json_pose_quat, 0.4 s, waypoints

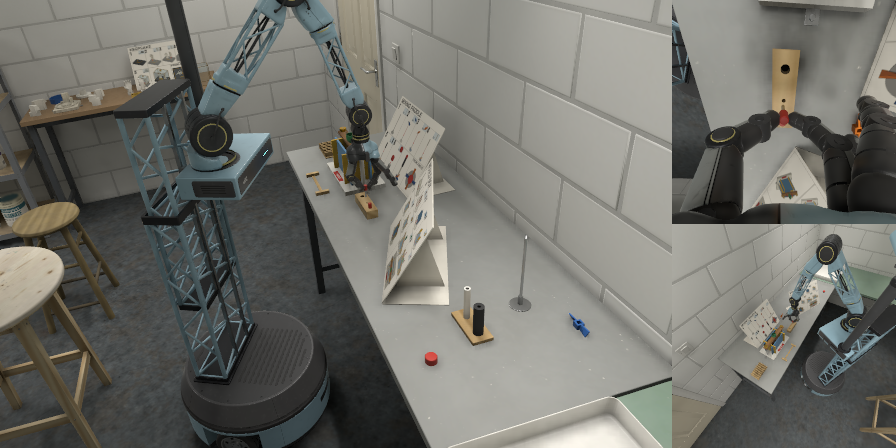R 499 246 112, 0 0 -100, 89 45 0, 8, tips 0 -17 175, 30 102 173, 0 14 178, -30 102 173. Base. Camera 855 -1483 1034, -23 82 -52, 97 21 -11
{"arm": {"position": [0.499, 0.246, 0.112], "rotation": [0.000, 0.523, 0.852, 0.002], "gripper": 0.008, "thumb": [0.000, -0.017, 0.175], "index": [0.030, 0.102, 0.173], "middle": [0.000, 0.014, 0.178], "ring": [-0.030, 0.102, 0.173]}, "base": [0.000, 0.000, 0.000]}

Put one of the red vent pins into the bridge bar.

{"arm": {"position": [0.489, 0.280, 0.177], "gripper": 0.000, "thumb": [0.000, -0.006, 0.171], "index": [0.030, 0.094, 0.176], "middle": [0.000, -0.002, 0.171], "ring": [-0.030, 0.094, 0.176]}}
